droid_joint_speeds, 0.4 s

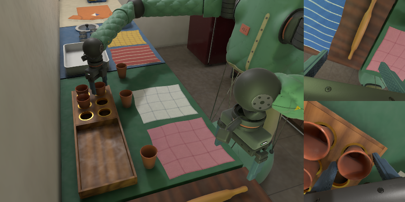R joints 86 37 -91 86 -93 86 -77, 887 -186 71, 0 0 -100, -81 -59 0, 76. L joints 95 72 -85 104 94 -99 32, 719 520 235, 0 0 -100, 0 -100 0, 110. Torso joints 561. Base. Camera 1078 771 709, -35 -71 -61, -90 44 0

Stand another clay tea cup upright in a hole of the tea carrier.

[0.12, 0.09, 0.07, 0.12, 0.08, 0.14, 0.03, 0.22, 0.00, 0.00, 0.00, 0.00, 0.00, 0.00, 0.00, 0.00, -0.001, 0.000, 0.000, 0.000]
